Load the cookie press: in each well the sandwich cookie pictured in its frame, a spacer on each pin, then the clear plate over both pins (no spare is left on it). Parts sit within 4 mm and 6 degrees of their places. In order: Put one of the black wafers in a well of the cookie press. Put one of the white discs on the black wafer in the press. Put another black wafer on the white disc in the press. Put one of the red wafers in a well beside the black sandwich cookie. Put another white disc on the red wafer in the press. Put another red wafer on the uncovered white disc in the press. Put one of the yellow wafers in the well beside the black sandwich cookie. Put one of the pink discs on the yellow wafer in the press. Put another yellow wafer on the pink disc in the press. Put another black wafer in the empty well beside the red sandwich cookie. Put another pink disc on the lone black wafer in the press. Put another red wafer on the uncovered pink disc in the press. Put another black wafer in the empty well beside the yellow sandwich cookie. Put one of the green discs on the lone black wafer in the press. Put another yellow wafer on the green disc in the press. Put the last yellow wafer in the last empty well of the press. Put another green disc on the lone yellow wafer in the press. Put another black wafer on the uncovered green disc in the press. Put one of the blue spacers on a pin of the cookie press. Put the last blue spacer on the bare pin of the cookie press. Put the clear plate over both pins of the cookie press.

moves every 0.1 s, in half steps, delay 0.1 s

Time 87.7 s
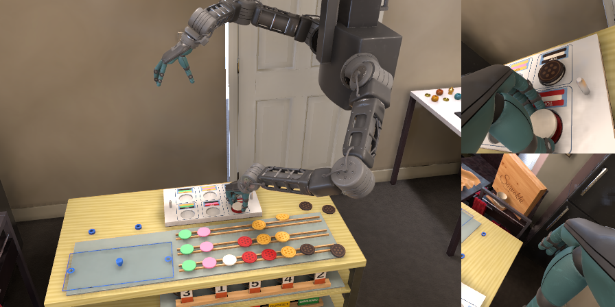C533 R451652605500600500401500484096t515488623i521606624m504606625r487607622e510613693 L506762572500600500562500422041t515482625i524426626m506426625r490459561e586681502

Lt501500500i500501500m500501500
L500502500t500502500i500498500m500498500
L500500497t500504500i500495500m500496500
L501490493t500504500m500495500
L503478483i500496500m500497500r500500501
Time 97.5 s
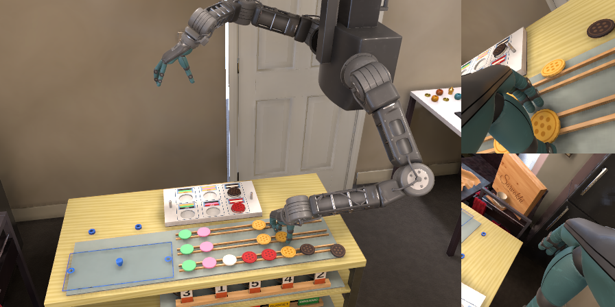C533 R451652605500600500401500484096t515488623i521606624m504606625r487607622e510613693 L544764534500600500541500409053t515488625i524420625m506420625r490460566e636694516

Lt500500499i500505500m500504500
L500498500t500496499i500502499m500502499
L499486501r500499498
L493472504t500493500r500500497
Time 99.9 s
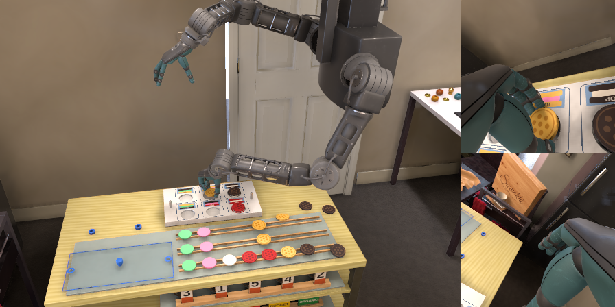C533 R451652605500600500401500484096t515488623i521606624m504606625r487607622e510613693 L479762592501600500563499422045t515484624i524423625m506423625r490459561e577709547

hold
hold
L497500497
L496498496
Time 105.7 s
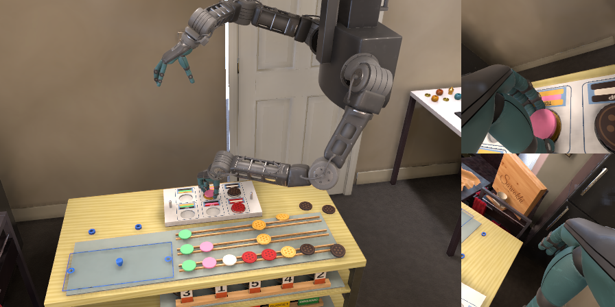C533 R451652605500600500401500484096t515488623i521606624m504606625r487607622e510613693 L479763592500600500563500422043t515483624i524426625m506425625r490460561e577708545

L515478484t500503500
L537478464t500501500i500498500m500498500r500500502
L561484445t500503500i500497500m500497500r500500503
L576494429i500497500m500497500r500500503e578504448
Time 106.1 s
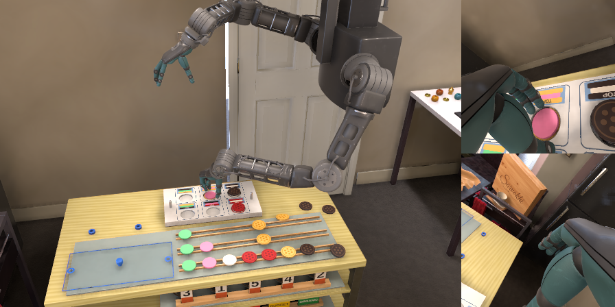C533 R451652605500600500401500484096t515488623i521606624m504606625r487607622e510613693 L484759587499600500563500422049t515485624i524421625m506421625r490460563e584709538

L582498423r500500502e585500446
L585498423r500500502
L586498422
L583498422
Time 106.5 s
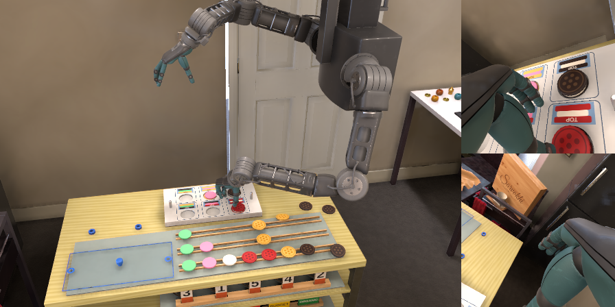C533 R451652605500600500401500484096t515488623i521606624m504606625r487607622e510613693 L502758571499600500563500422054t515488624i524419625m507419625r490460566e603707526

L582500423501498499500
L579502426
L572504434e571464463
L553508451e552474478
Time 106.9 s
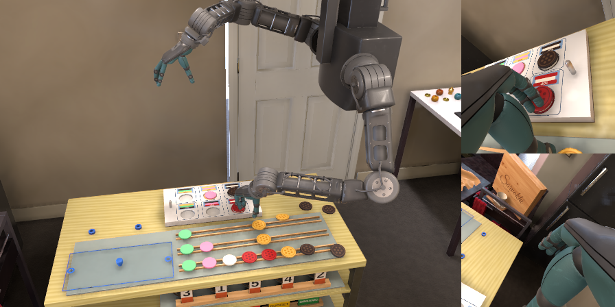C533 R451652605500600500401500484096t515488623i521606624m504606625r487607622e510613693 L519758556500600500563501423054t515488624i524419625m506419625r490460566e620700516

L533512471e531484488
L514508486e513492496
hold
L500502500
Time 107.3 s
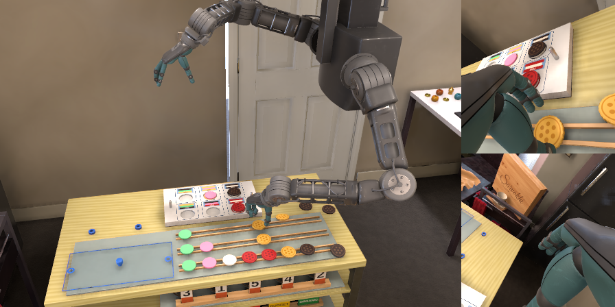C533 R451652605500600500401500484096t515488623i521606624m504606625r487607622e510613693 L525759550500600500563501423054t515488624i524419625m506419625r490460566e625697514

hold
hold
hold
L499512499
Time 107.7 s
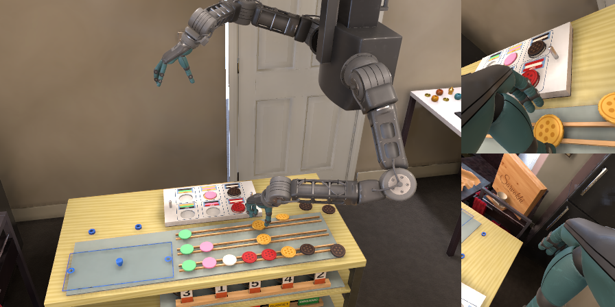C533 R451652605500600500401500484096t515488623i521606624m504606625r487607622e510613693 L525759550500600500563500423054t515488624i524419625m506419625r490460566e625698515

L499524499
L499530499
L500526500t500494500i500505500m500505500
L500516500
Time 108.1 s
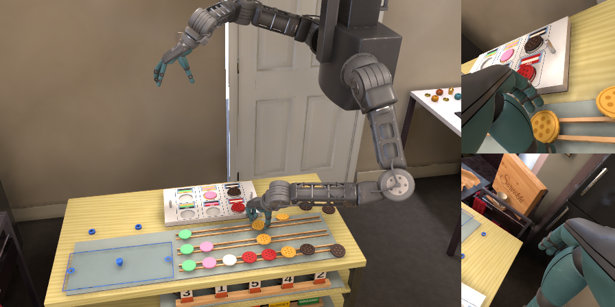C533 R451652605500600500401500484096t515488623i521606624m504606625r487607622e510613693 L525764550500600500563500423054t515488624i524419625m506419625r490460566e624699516

Li500505500m500505500
Lt501500500i500501500m500501500
L500498500t500496500i500501500m500502500r500500499
L500486500r500500497
L494470503t500495500i500502500
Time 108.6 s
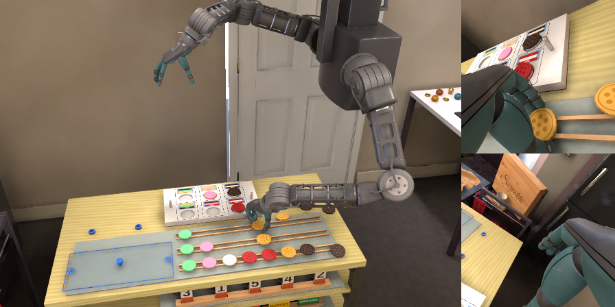C533 R451652605500600500401500484096t515488623i521606624m504606625r487607622e510613693 L525765550500600500563500423046t515484624i524424625m507423626r490460566e624699516

L476458519m500504499r500500497
L455456538i500503500r500499498
L436468558t500495499r500499498
L426482571
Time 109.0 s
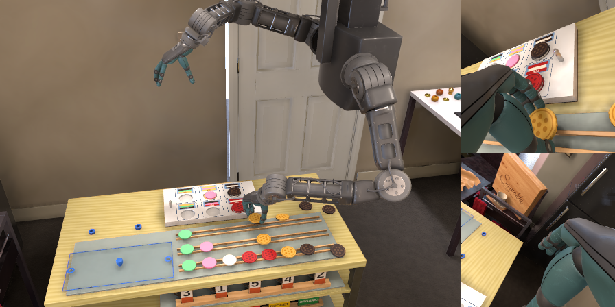C533 R451652605500600500401500484096t515488623i521606624m504606625r487607622e510613693 L518757555500600500563500423045t515484625i524424626m507423625r490459562e616701517

L422494575
L421498574
L421500574
L419500575e416520561
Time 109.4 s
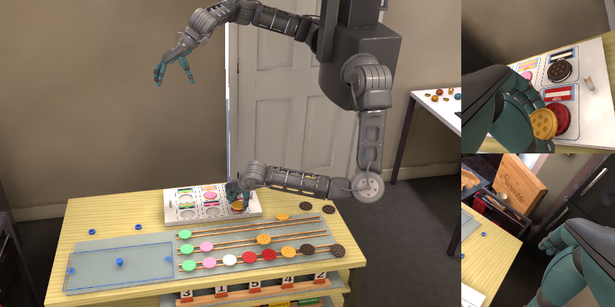C533 R451652605500600500401500484096t515488623i521606624m504606625r487607622e510613693 L502756570500600500564500423045t515484624i524425626m507423625r490459561e599707527

L421500576e416512564
L424502574500502500500e419504561
L429510565
L440520556
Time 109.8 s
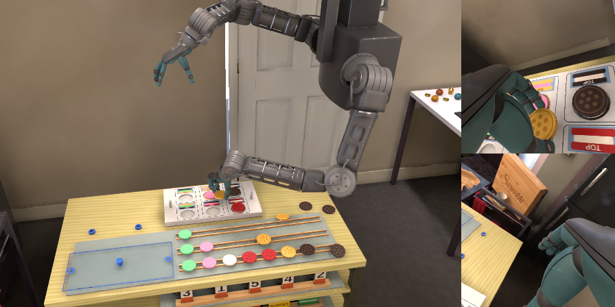C533 R451652605500600500401500484096t515488623i521606624m504606625r487607622e510613693 L485756586501600500563500422045t515483624i524425626m507423625r490459561e581709540

L463528536
L483532514
L496522501
hold
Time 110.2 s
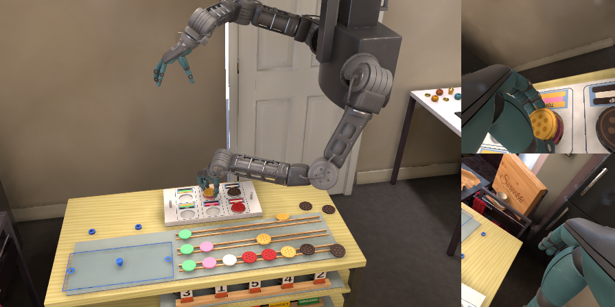C533 R451652605500600500401500484096t515488623i521606624m504606625r487607622e510613693 L478762592501600500563500422045t515483624i524425626m507423625r490459561e576708545

hold
hold
L503500500
L503498503t500496500i500501500m500502500
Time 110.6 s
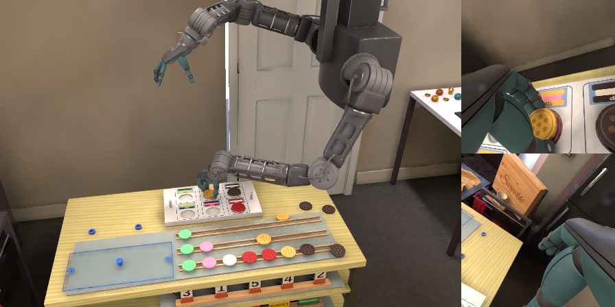C533 R451652605500600500401500484096t515488623i521606624m504606625r487607622e510613693 L478762592500600500563500422045t515483624i524425626m507423625r490459561e576708545

L501500501t500499500m500501500
Lt500501500i500499500m500499500
Lt500503500i500497500m500497500
L500498500t500504500i500495500m500495500
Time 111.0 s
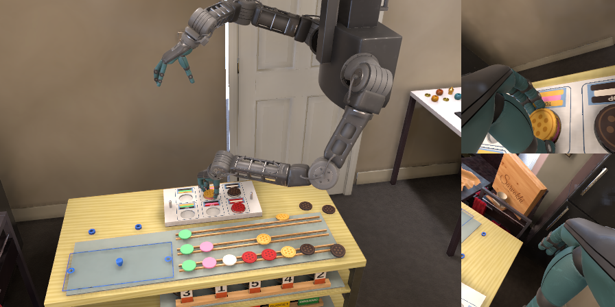C533 R451652605500600500401500484096t515488623i521606624m504606625r487607622e510613693 L479762592500600500563500422046t515484624i524424626m507423626r490459561e576708546

L504486499
L510472493t500502500i500496500m500498500r500500502
L531470477i500498500r500501503
L556474459500498500500r500501504
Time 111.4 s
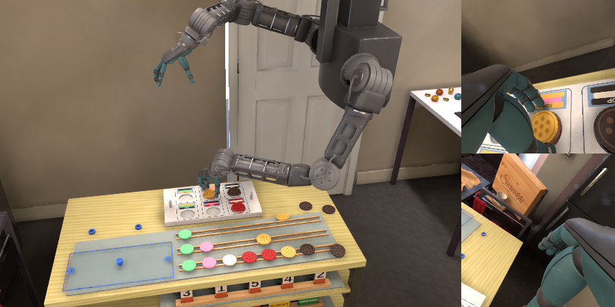C533 R451652605500600500401500484096t515488623i521606624m504606625r487607622e510613693 L480758591500600500563500422055t515488624i524419626m507418626r490459562e579708543

L578486448503496500500
L588494440506496500500r500500502
L589500436506496500500
L589500436506494500500
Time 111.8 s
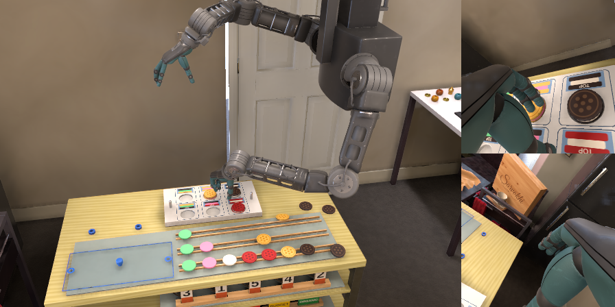C533 R451652605500600500401500484096t515488623i521606624m504606625r487607622e510613693 L496756580499600503565502424055t515488624i524418626m507418626r490460566e598709531

L588502437506494500500e598482456
L589502439506494500500e598476458
L591502437506494500500e598466458
L589502436506492500500e597458460
